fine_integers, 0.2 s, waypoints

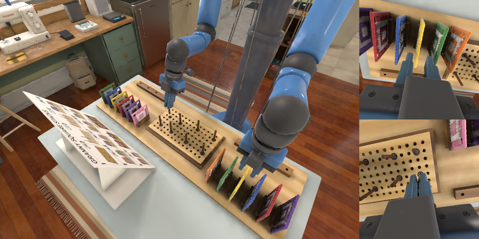R 533 -97 116, 29 0 -96, 0 -100 0, 7. L 609 285 162, 4 0 -100, 0 -100 0, 25. Base. Camera 891 278 634, -48 -43 -77, -64 76 -2
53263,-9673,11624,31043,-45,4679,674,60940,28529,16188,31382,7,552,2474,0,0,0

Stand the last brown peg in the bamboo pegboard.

53241,-9748,11650,31078,-62,4640,0,62095,33386,14842,31453,-5,49,2474,17,76,3
